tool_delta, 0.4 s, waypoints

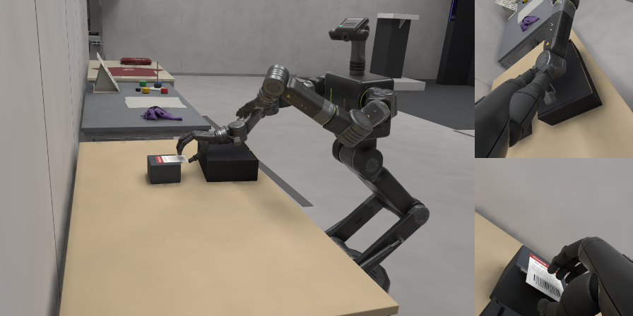R -167 506 1560, -61 77 -19, -74 -64 -22, 36, tips 15 21 124, 21 73 125, 4 72 125, -13 73 122, -28 75 109. L 96 360 1431, -2 100 6, 38 7 -92, 30, tips 56 -104 74, 27 -144 97, 4 -154 102, -17 -145 97, -39 -123 85. Base. Camera 594, 2 31 95, 100 -5 0

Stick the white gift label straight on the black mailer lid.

R501501506500500500500t500500500m500500500r500500500l500500500 L500500500500500500499t501500500i500500500m500500500r500500500l500500500 B500500500
